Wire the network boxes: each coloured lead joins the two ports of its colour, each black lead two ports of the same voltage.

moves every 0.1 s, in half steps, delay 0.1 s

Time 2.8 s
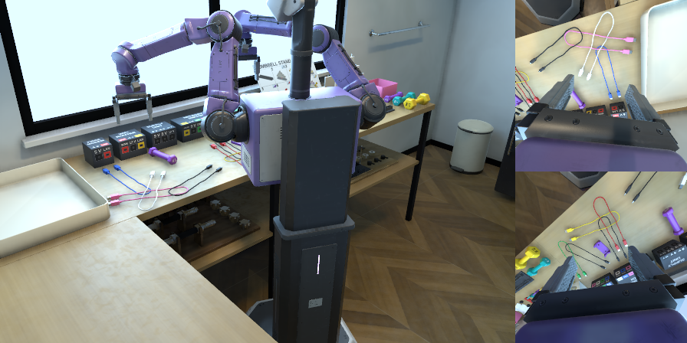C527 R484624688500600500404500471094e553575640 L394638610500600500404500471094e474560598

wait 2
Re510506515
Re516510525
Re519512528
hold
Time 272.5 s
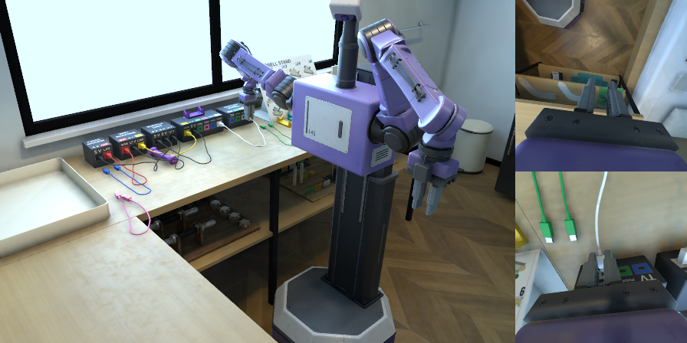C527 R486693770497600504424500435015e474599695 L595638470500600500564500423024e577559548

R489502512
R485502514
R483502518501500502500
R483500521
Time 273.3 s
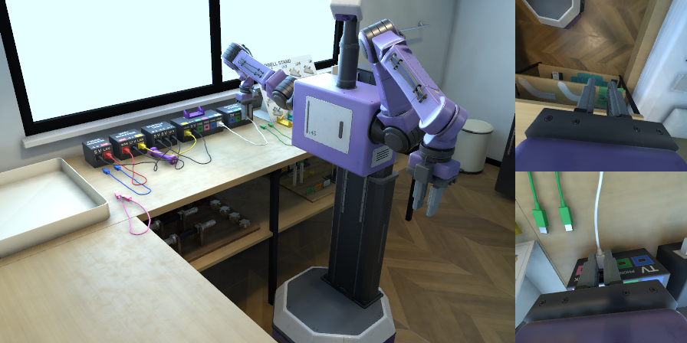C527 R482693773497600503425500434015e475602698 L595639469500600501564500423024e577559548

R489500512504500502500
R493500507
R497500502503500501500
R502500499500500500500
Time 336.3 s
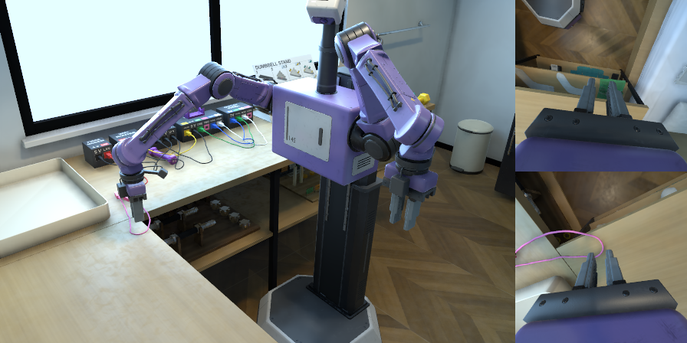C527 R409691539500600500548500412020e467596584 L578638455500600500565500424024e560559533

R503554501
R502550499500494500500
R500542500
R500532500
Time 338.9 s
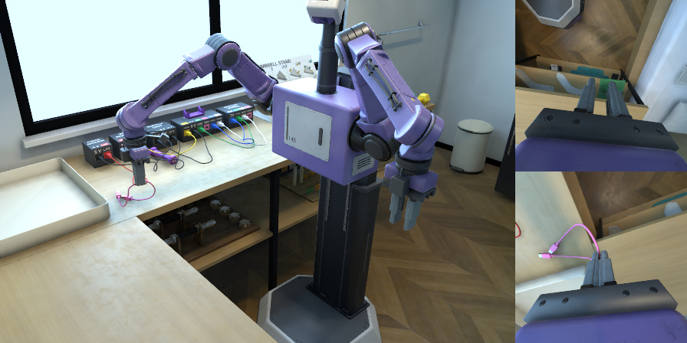C527 R407669561500600499555500416003e472575597 L578638455500600500565500424024e560559533

R496376534
R497372521
R498368508
R499368503
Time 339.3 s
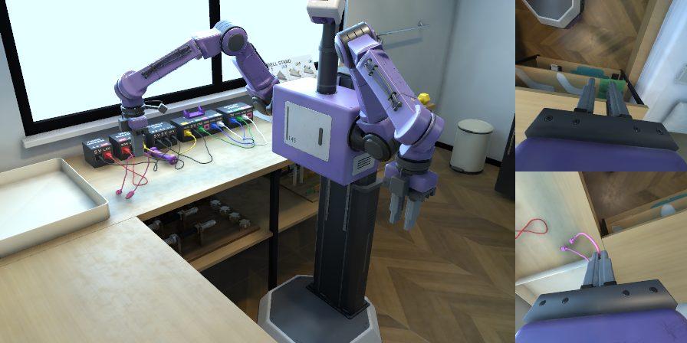C527 R406648568500600500555500416003e477567606 L578638455500600500565500424024e560559533

R500372500
R500380500
R499404503e503496508
R499432503
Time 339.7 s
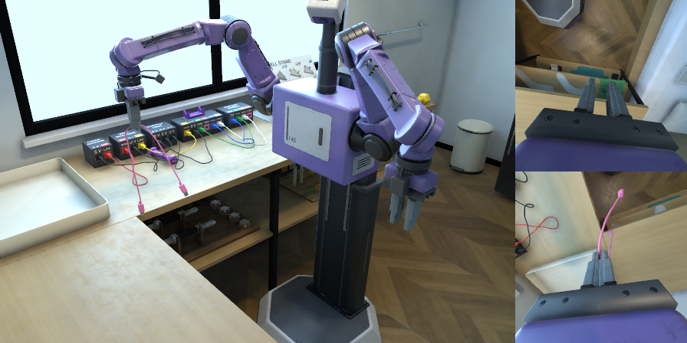C527 R406625569500600500555500416003e479564610 L578638455500600500565500424024e560559533

R500464500
hold
hold
hold
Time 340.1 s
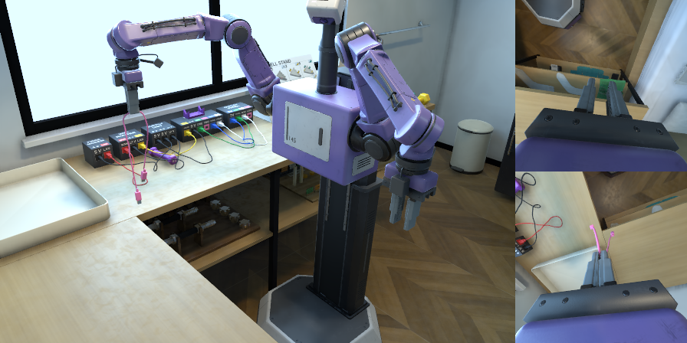C527 R406616569500600500555500416003e479563610 L578638455500600500565500424024e560559533

hold
B497500500
B488500500
B474500500
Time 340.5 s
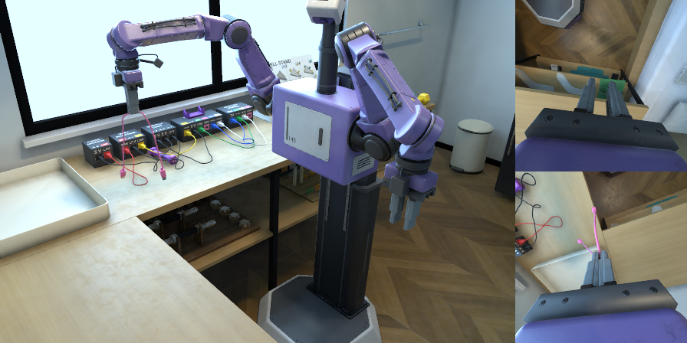C527 R406616569500600500555500416003e480563610 L578638455500600500565500424024e560559533

B460500500
B449500500
B441500500
B436500499
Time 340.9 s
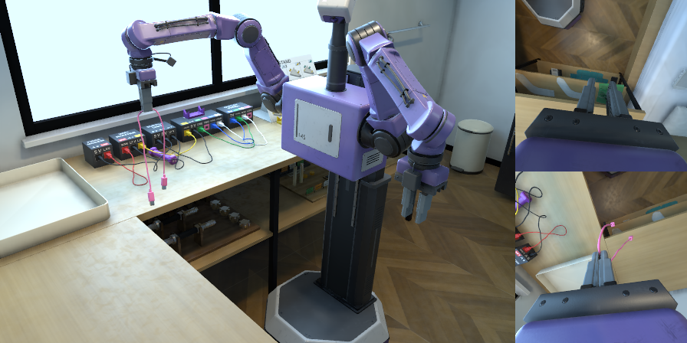C527 R417617578500600500555500416003e491564620 L589638464501600501565500424024e571559542

B434500499
B435500499
B439500500
B447500500
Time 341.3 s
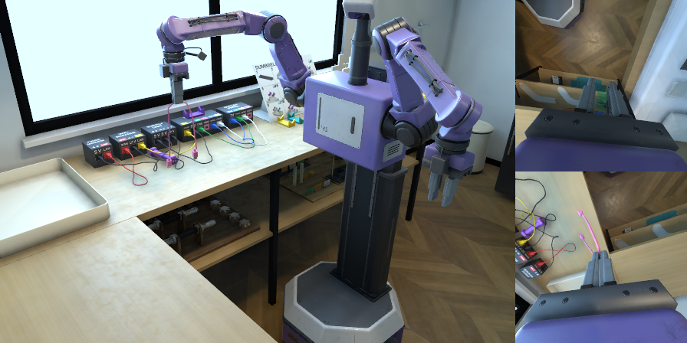C527 R438616596500600500554500416003e511563637 L609638482500600500565500424024e591559560

B458500500
B470500500
B484500500
hold
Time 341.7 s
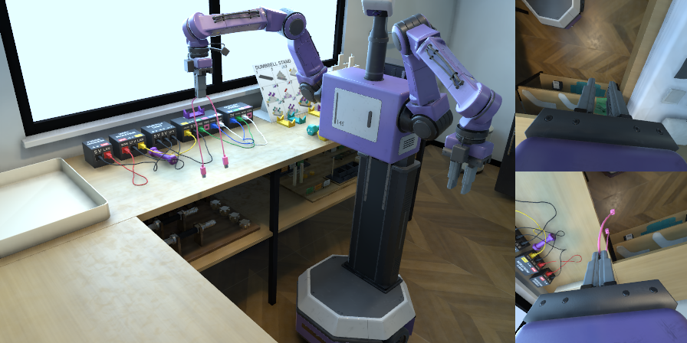C527 R452616609500600500554500416003e525563649 L624638494500600500565500424024e605559572

hold
hold
hold
hold
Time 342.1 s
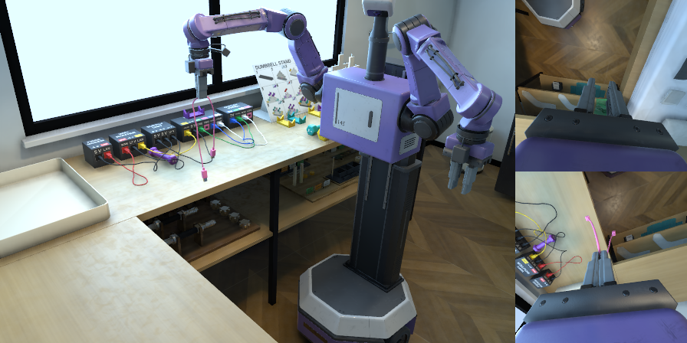C527 R452617609500600500554500416003e526563650 L624638494500600500565500424024e606559573

hold
hold
hold
hold
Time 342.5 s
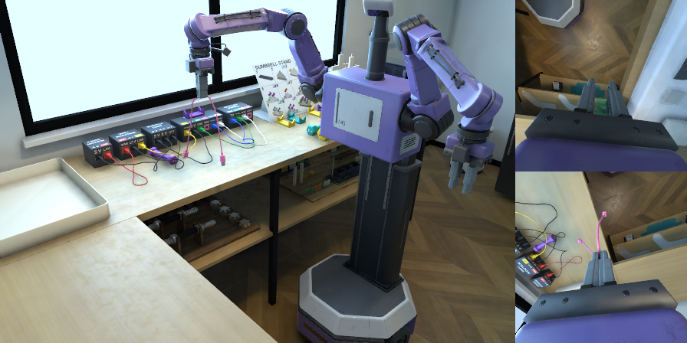C527 R453616609500600500554500416003e526563650 L624638494500600500565500424024e606559573

R500502514500510500500
R499504532500524500500
R497508562500548500500
R495512584500566500500
